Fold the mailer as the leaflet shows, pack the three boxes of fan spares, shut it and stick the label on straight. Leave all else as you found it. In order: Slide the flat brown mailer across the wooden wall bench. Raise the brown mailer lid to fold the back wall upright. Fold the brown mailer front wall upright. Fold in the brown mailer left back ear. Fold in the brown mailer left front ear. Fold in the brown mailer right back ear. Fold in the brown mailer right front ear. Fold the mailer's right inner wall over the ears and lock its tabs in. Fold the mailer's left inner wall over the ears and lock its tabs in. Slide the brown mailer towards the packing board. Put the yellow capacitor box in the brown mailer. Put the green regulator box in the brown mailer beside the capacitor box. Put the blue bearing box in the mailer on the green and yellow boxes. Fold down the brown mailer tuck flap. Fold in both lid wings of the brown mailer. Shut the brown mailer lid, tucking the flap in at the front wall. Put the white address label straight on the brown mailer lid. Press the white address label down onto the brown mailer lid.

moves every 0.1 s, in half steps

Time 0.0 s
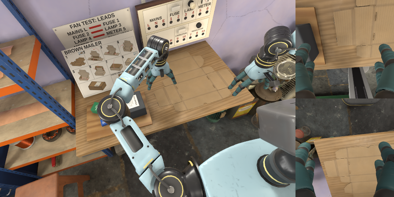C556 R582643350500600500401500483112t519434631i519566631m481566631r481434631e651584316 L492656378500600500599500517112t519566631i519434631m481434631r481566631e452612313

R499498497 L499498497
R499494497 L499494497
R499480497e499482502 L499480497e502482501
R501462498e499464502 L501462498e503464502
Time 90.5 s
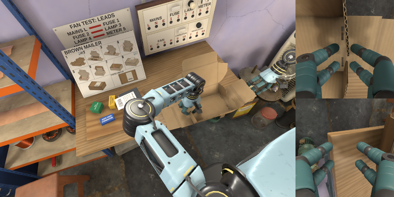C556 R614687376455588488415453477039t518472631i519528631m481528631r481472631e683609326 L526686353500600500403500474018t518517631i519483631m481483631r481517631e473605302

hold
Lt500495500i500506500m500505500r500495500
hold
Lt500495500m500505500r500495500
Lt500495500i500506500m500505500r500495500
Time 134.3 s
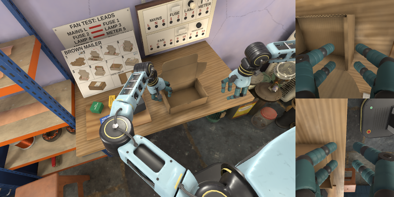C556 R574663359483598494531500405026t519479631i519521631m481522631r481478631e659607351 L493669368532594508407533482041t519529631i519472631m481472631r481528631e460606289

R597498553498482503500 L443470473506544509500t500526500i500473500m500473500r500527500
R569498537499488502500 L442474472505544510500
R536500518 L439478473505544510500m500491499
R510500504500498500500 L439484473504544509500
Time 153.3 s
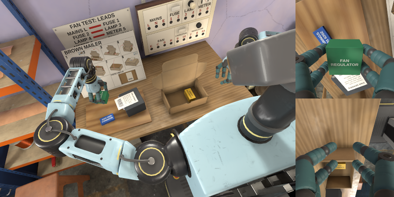C556 R570663381480598494527500404026t519479631i519521631m481522631r481478631e649607348 L417660366499600500510500600051t519533630i519466631m481467631r481533631e417601290

L634500479499474497500
L636502480499474497500
L636502480499474497500e505492515
L636502480499474497500e509490527
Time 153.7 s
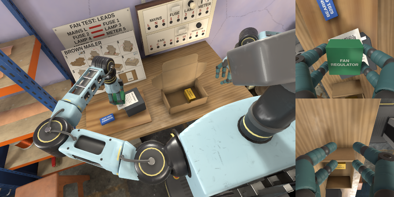C556 R570663381480598494527500404026t519479631i519521631m481522631r481478631e649607348 L440660363499600501494499600051t519533630i519466631m481467631r481533631e417601289

L634502479499474497500e512488534
L633502481498474499500
L634502484499476497500
L633506492499480497500
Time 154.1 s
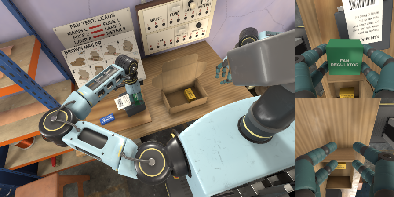C556 R571663381480598494527500404026t519479631i519521631m481522631r481478631e649608348 L463660360499600500479499598051t519533630i519466631m481467631r481533631e420599296

L632510501499484497500
L629516514
L628520523499494497500
L627522531e575502598
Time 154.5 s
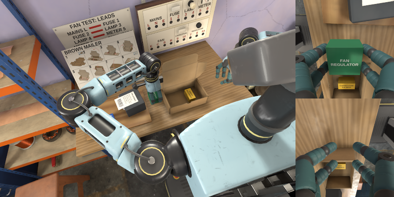C556 R571663381480598494527500404026t519479631i519521631m481522631r481478631e649608348 L485663363499600500473500596051t519533630i519466631m481467631r481533631e428599311

L629522535501498498500e584502594
L628524537e590502586
L620522534e590508574
L585514523e566508549
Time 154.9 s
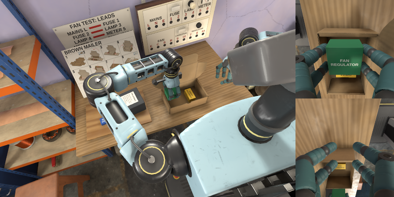C556 R571663381480598494527500404026t519479631i519521631m481522631r481478631e649608348 L506667370499600499473501596051t519533630i519466631m481467631r481533631e443599326

Le534506524
L513502501
hold
hold
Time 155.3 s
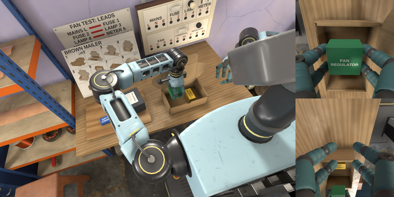C556 R571663381480598494527500404026t519479631i519521631m481522631r481478631e649608348 L510668371500600500473500596051t519533630i519466631m481467631r481533631e447600329

hold
hold
L503536502
L506570506
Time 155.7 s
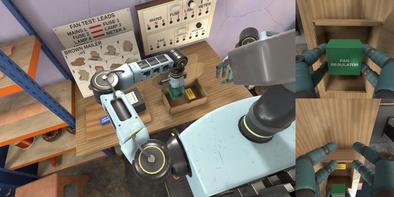C556 R571663381480598494527500404026t519479631i519521631m481522631r481478631e649608348 L510671371500600500473500596051t519533630i519466631m481467631r481533631e447600329

L509594508
L509594508
L505576503
L502554501t500493500i500511499m500513498r500487498
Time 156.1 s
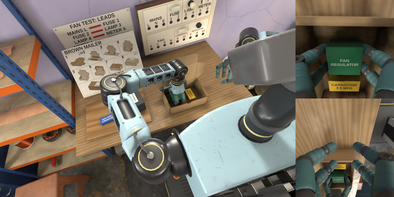C556 R571663381480598494527500404026t519479631i519521631m481522631r481478631e649608348 L512686373500600499473500596051t519533630i519466631m481467631r481533631e451608332

L499528497t500498500i500504500m500504500r500496500
Lt500501500i500499500m500499500r500501500
Lt500503500i500497500m500497500r500503500
Lt500505500i500495500m500495500r500505500
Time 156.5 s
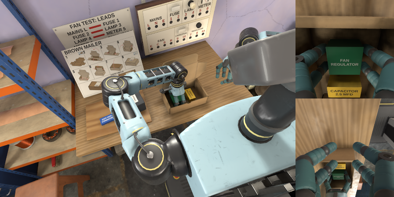C556 R571663381480598494527500404026t519479631i519521631m481522631r481478631e649608348 L512689373500600500473500596055t519536631i519464631m481464631r481536631e451610332

L498500499t500506500i500495500m500494500r500506500
Lt500504500m500496500r500504500
Li500498500
hold
hold
